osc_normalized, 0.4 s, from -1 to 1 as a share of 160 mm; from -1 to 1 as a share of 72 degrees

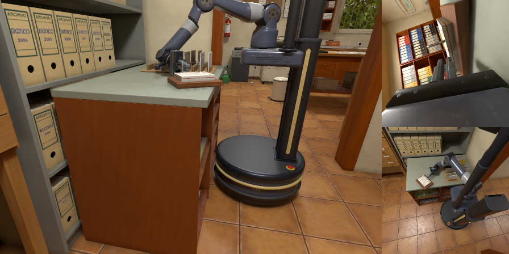R 384 431 842, -77 63 -14, 10 -9 -99, 9. Base. Camera 74 1410 968, 26 -89 -38, -96 -29 1

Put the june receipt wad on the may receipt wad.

[-0.007, -0.336, 0.123, -0.088, -0.200, 0.117, 0.35, 0.000, 0.000, 0.000]
